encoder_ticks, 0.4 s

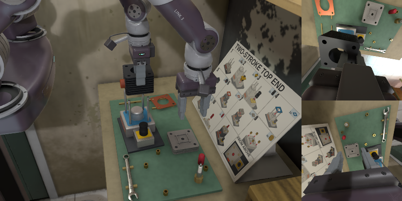R joints -5 39 26 72 0 42 -85, 529 -149 219, 0 0 -100, -100 0 0, 55. L joints -26 25 25 99 1 31 25, 408 21 245, 0 -1 -100, 1 -100 1, 26. Torso joints 859. Base. Camera 291 -697 677, 17 80 -58, 98 -21 0
1993,2494,2345,2871,2052,2528,1077,55,1757,2333,2330,3170,2062,2404,2332,26,859,0,0,2048

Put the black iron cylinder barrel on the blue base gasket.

1993,2493,2347,2872,2052,2526,1077,55,1748,2340,2343,3177,2050,2378,2408,0,859,0,0,2048
